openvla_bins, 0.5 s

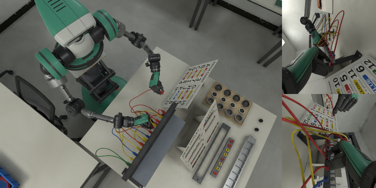R 64 200 1118, 64 63 45, 70 -71 -1, 0, tips 10 35 124, 20 56 126, 6 45 63, -10 43 56, -22 42 51. L 130 -14 1161, 63 70 35, 65 -72 27, 3, tips 16 -33 124, 16 -58 126, 7 -45 62, -10 -43 56, -22 -42 51. Base. Camera 1310, 0 -36 -93

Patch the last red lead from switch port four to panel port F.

128 128 128 139 138 135 0 127 123 130 127 134 132 128 128 128 128 128 128 128 128 128 128 128 128 128 128 128 0 128 128 128 128 128 128 128 128 128 128 128 128 128 128 128 128 128 128
